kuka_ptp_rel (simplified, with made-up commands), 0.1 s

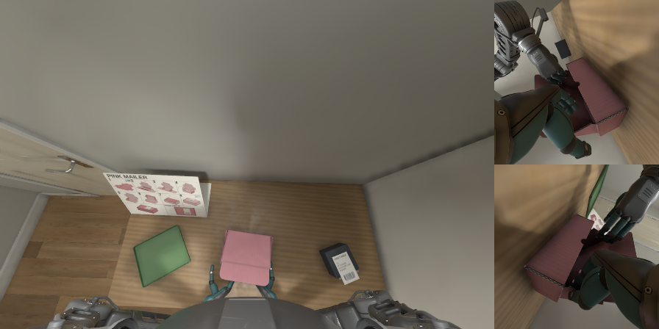R joints -7 26 -108 77 -92 -91 43, 70 -91 96, 91 -33 -24, 34 94 -3, 0, tips 16 33 123, 21 45 124, 7 46 123, -12 57 119. L joints -9 38 -104 83 -109 -77 46, 57 111 108, 97 7 -24, -7 100 2, 68, tips 15 -5 124, 21 -89 125, 4 -87 125, -13 -89 122. Torso joints 712. Base. Head 0 69. Camera 216 0 950, 36 0 -93, 0 -100 0

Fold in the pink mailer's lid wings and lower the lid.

L: PTP_REL {A1 0.12, A2 3.97, A3 0.57, A4 5.25, A5 3.85, A6 2.77, A7 1.52}
